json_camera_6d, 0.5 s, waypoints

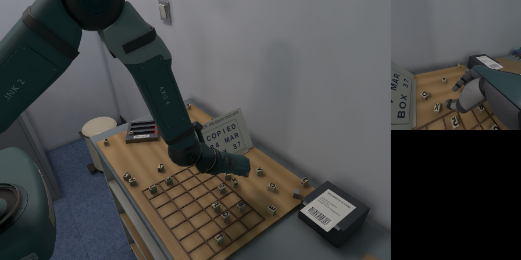R 113 117 809, 11 36 92, 98 10 -16, 15, tips 15 26 125, 15 67 126, 7 44 74. Base. Camera 655, -6 -81 -58
{"arm": {"position": [0.113, 0.117, 0.809], "rotation": [0.147, -0.926, 0.347, 0.983, 0.096, -0.159], "gripper": 0.015, "thumb": [0.015, 0.026, 0.125], "index": [0.015, 0.067, 0.126], "middle": [0.007, 0.044, 0.074]}, "base": [0.000, 0.000, 0.000]}

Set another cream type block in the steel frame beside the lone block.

{"arm": {"position": [0.203, 0.149, 0.791], "rotation": [0.305, -0.928, 0.213, 0.929, 0.241, -0.283], "gripper": 0.015, "thumb": [0.016, 0.026, 0.125], "index": [0.015, 0.067, 0.126], "middle": [0.006, 0.044, 0.074]}, "base": [0.000, 0.000, 0.000]}
